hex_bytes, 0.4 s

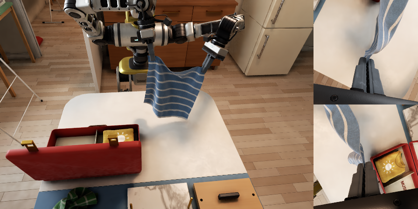R -2 455 769, 19 95 -24, -6 -24 -97, 2. L 230 526 796, -36 90 -25, -34 13 93, 2. Base. Camera 841, 2 68 73, 100 -3 0

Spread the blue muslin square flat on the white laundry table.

79077B87088E7D072BFFC80A8216A77E0641968FFF800800800
